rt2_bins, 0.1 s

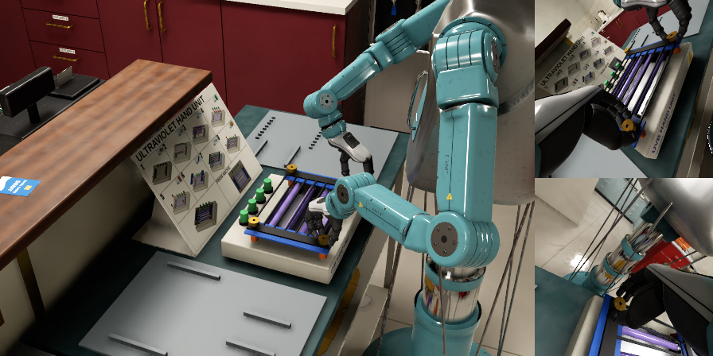R 285 -46 117, -1 0 -100, -96 28 1, 25, tips 13 27 124, 24 67 125, 6 66 125. L 284 203 117, 0 -1 -100, -87 49 0, 23, tips 16 -28 124, 24 -65 125, 6 -66 124. Base. Camera -67 1319 1070, 33 -76 -56, -92 -39 -2

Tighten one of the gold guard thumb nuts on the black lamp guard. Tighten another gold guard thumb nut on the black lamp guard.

0 128 128 128 128 128 121 207 128 127 128 128 129 128 128 129 128 128 128 128 129 128 122 231 129 120 126 128 131 127 128 131 126 128 128 128
